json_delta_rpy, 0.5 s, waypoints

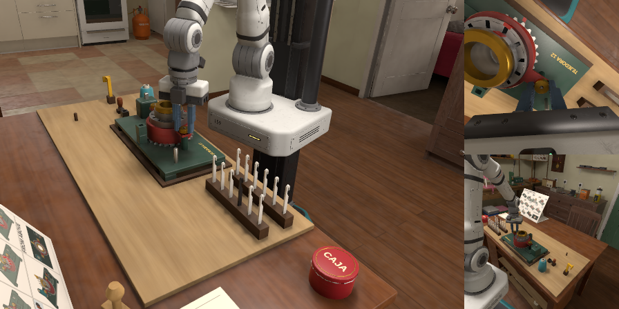R 444 89 107, 0 0 -100, -43 91 0, 24. Camera 1035 734 527, -67 -55 -49, -65 75 5

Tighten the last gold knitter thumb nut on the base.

{"arm": {"position": {"x": -0.4, "y": -0.7, "z": 0.9}, "rotation": {"roll": 0.0, "pitch": 0.0, "yaw": -0.2}, "grip": 0.32}}
